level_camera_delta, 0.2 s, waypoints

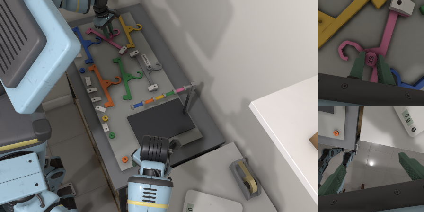R 50 991 335, -1 100 0, 77 1 -64, 110. L -156 1251 1165, 22 97 -13, -54 1 -84, 25. Base. Camera 2072, 7 86 51, 100 -8 0

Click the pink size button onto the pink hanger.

R500500500500499500500 L500510499499499501476 B500500500
